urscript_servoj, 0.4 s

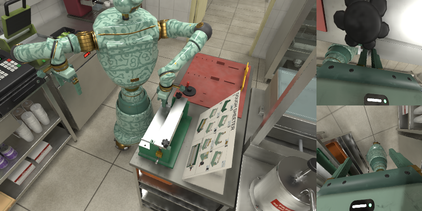R joints 120 77 -85 121 -126 142 -137, 359 -358 1140, 0 0 -100, -77 -64 0, 110. L joints 121 21 -123 101 129 -75 138, 472 93 979, 1 -1 -100, 74 -67 2, 14. Torso joints 321. Base. Camera 1132 -193 1780, -62 23 -75, 33 94 1
servoj([2.0995, 1.3375, -1.4839, 2.1157, -2.2064, 2.4808, -2.3983]) # right
rq_move(0) # right
servoj([2.1128, 0.3692, -2.1383, 1.7622, 2.2565, -1.3015, 2.4089]) # left
rq_move(223) # left
set_torso([0.321])
set_base([0.000, 0.000, 0.0000])

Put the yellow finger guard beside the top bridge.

servoj([2.0999, 1.3368, -1.4834, 2.1165, -2.2061, 2.4813, -2.3970]) # right
servoj([2.2293, 0.4520, -2.1025, 1.8457, 2.3641, -1.3981, 2.3640]) # left
set_base([0.000, 0.000, 0.0001])
